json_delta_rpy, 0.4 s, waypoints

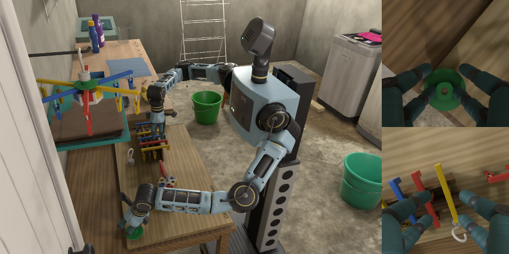R 428 -211 952, 1 2 -100, 30 95 2, 35, tips 19 -26 131, 19 25 131, -19 26 131, -19 -25 131. L 615 210 858, 26 -32 -91, -77 -63 0, 33, tips 19 25 131, 19 -24 131, -19 -20 133, -19 18 133. Base. Camera 613 944 1750, -24 -80 -54, -96 28 1

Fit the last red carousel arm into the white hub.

{"right": {"position": {"x": -3.5, "y": -46.8, "z": -35.8}, "rotation": {"roll": -0.5, "pitch": 0.2, "yaw": 17.4}, "grip": 0.32, "thumb": {"thumb_x": 0.0, "thumb_y": -0.1, "thumb_z": -0.5}, "index": {"index_x": 0.0, "index_y": 1.1, "index_z": -0.1}, "middle": {"middle_x": 0.0, "middle_y": 0.6, "middle_z": -0.1}, "ring": {"ring_x": 0.0, "ring_y": -0.8, "ring_z": 0.0}}, "left": {"position": {"x": 0.0, "y": 0.0, "z": 0.1}, "thumb": {"thumb_x": 0.0, "thumb_y": 0.0, "thumb_z": -0.4}, "index": {"index_x": 0.0, "index_y": -0.5, "index_z": -0.3}, "middle": {"middle_x": 0.0, "middle_y": 7.9, "middle_z": -1.9}, "ring": {"ring_x": 0.0, "ring_y": -8.5, "ring_z": -2.5}}, "base": {"forward": -0.1, "left": 0.1, "turn_left": 0.0}}
